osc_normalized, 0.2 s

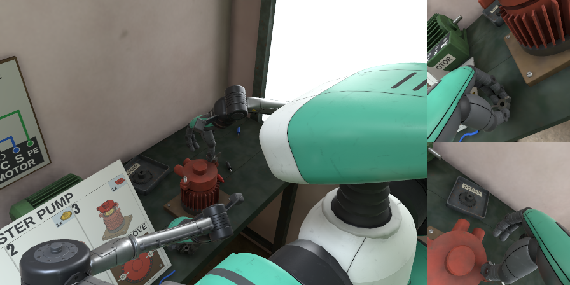R 541 -142 943, -1 0 -100, 100 3 -1, 49, tips 19 10 125, 24 74 125, 7 74 125, -10 40 65, -21 39 59. L 407 30 795, 1 0 -100, -99 -16 -1, 13, tips 16 -33 124, 25 -61 126, 6 -61 125, -10 -43 56, -22 -42 51. Base. Camera -48 386 1584, 57 -55 -61, -69 -72 2

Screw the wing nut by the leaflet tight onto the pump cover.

[0.000, 0.000, 0.000, 0.000, 0.000, 0.000, 0.32, -0.007, 0.026, -0.006, 0.000, 0.000, 0.000, 0.000, 0.000, 0.000, 0.000, 0.000, 0.000, 0.000, 0.000, 0.000, 0.000, 0.000, 0.000, 0.000, 0.000, 0.000, 1.00, 0.000, 0.000, 0.000, 0.000, 0.000, 0.000, 0.000, 0.000, 0.000, 0.000, 0.000, 0.000, 0.000, 0.000, 0.000, 0.000, 0.000, 0.000]
